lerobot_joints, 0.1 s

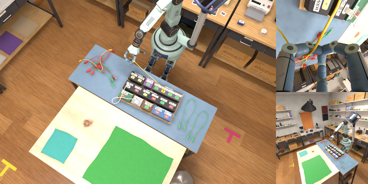R joints 26 -7 139 62 16 -76, 380 -133 165, 55 -6 -83, 83 -7 56, 0, tips 0 -6 132, 5 2 133, -5 2 133. Torso joints 255. Base. Camera 1095 351 1626, -34 -18 -92, -52 85 2
{"j1.pos": 25.7, "j2.pos": -7.1, "j3.pos": 138.7, "j4.pos": 61.9, "j5.pos": 16.0, "j6.pos": -75.9, "grip.pos": 0, "thumb_x.pos": 0.0, "thumb_y.pos": -6.5, "thumb_z.pos": 132.2, "index_x.pos": 5.1, "index_y.pos": 2.0, "index_z.pos": 133.0, "middle_x.pos": -4.8, "middle_y.pos": 2.2, "middle_z.pos": 132.8, "t1.pos": 255.3, "forward.pos": 0.0, "left.pos": 0.0, "turn_left.pos": 0.0}

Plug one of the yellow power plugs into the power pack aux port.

{"j1.pos": 26.6, "j2.pos": -6.1, "j3.pos": 138.3, "j4.pos": 62.5, "j5.pos": 16.8, "j6.pos": -77.7, "grip.pos": 20, "thumb_x.pos": 0.0, "thumb_y.pos": 15.1, "thumb_z.pos": 112.5, "index_x.pos": -23.4, "index_y.pos": -13.4, "index_z.pos": 98.5, "middle_x.pos": 22.9, "middle_y.pos": -13.3, "middle_z.pos": 99.2, "t1.pos": 255.3, "forward.pos": 0.1, "left.pos": 0.0, "turn_left.pos": 0.0}
